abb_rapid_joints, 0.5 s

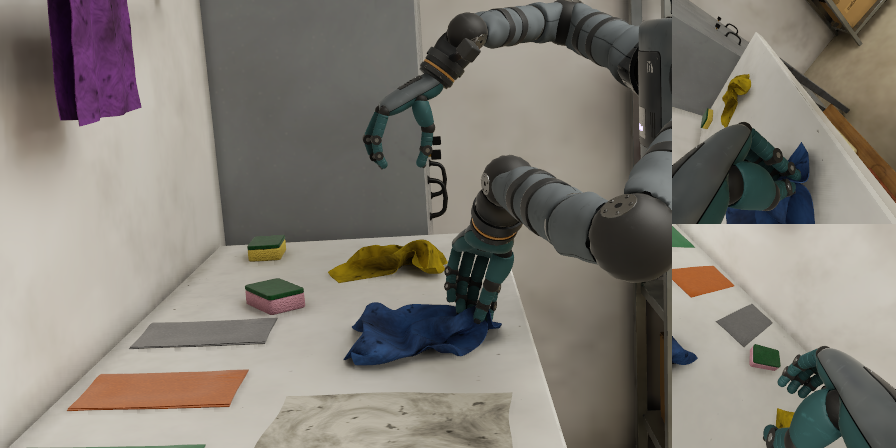R joints 134 66 -124 122 78 -58 50, 450 -206 220, 7 1 -100, 98 18 7, 46, tips 14 16 124, 21 77 125, 4 77 125, -12 78 121, -28 80 109. L joints 48 48 -68 127 61 -57 -23, 345 32 38, 26 0 -97, 0 100 0, 0, tips 13 -41 125, 26 -49 125, 2 -52 128, -12 -47 121, -28 -49 109. Torso joints 774. Camera 380 1201 401, 13 -97 -19, -99 -11 -8
T_ROB_R: MoveAbsJ [134.4,66.2,-124.3,122.4,77.5,-57.8,49.7], vmax, fine, tool0;
T_ROB_R: g_MoveTo 45.7;
T_ROB_R: Set_thumb [14.5,16.3,124.3];
T_ROB_R: Set_index [21.1,77.1,125.3];
T_ROB_R: Set_middle [4.1,76.9,125.2];
T_ROB_R: Set_ring [-12.2,78.1,121.5];
T_ROB_R: Set_little [-27.9,80.1,109.4];
T_ROB_L: MoveAbsJ [47.6,47.9,-67.9,127.0,60.8,-57.3,-23.2], vmax, fine, tool0;
T_ROB_L: g_MoveTo 0.0;
T_ROB_L: Set_thumb [12.9,-40.7,124.9];
T_ROB_L: Set_index [25.7,-48.5,125.2];
T_ROB_L: Set_middle [2.4,-51.7,127.8];
T_ROB_L: Set_ring [-12.4,-47.3,121.5];
T_ROB_L: Set_little [-27.7,-49.2,109.2];
Set_torso [774.0];

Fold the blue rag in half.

T_ROB_R: g_MoveTo 27.4;
T_ROB_R: Set_thumb [15.1,24.6,124.4];
T_ROB_R: Set_index [21.1,67.8,125.4];
T_ROB_R: Set_middle [4.1,67.8,125.2];
T_ROB_R: Set_ring [-12.2,68.2,121.5];
T_ROB_R: Set_little [-27.0,70.2,109.4];
T_ROB_L: g_MoveTo 29.5;
T_ROB_L: Set_thumb [15.6,-25.4,124.5];
T_ROB_L: Set_index [21.1,-69.4,125.1];
T_ROB_L: Set_middle [4.1,-69.1,125.3];
T_ROB_L: Set_ring [-12.4,-68.7,122.0];
T_ROB_L: Set_little [-27.8,-69.8,109.4];
